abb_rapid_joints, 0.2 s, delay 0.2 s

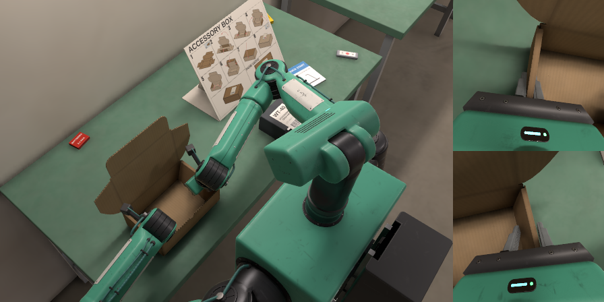R joints 79 24 -101 124 -135 100 -75, 483 -68 892, 50 -18 -85, -10 -98 15, 38. L joints 59 48 -83 132 37 -88 81, 483 170 873, 47 0 -88, -2 -100 -1, 9. Torso joints 637. Base. Camera -56 426 2017, 38 -46 -80, -77 -64 0
T_ROB_R: MoveAbsJ [78.7,23.9,-101.0,124.3,-134.8,100.1,-75.1], vmax, fine, tool0;
T_ROB_R: g_MoveTo 37.6;
T_ROB_L: MoveAbsJ [59.4,47.9,-82.5,131.8,36.7,-88.0,81.2], vmax, fine, tool0;
T_ROB_L: g_MoveTo 9.1;
Set_torso [636.5];
Set_base [0.0,0.0,0.0];

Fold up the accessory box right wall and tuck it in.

T_ROB_R: MoveAbsJ [78.5,25.2,-101.5,124.7,-135.5,99.2,-75.1], vmax, fine, tool0;
T_ROB_R: g_MoveTo 23.5;
T_ROB_L: MoveAbsJ [58.7,48.1,-83.4,132.4,33.2,-87.5,81.6], vmax, fine, tool0;
T_ROB_L: g_MoveTo 0.0;
Set_base [0.0,0.1,0.0];
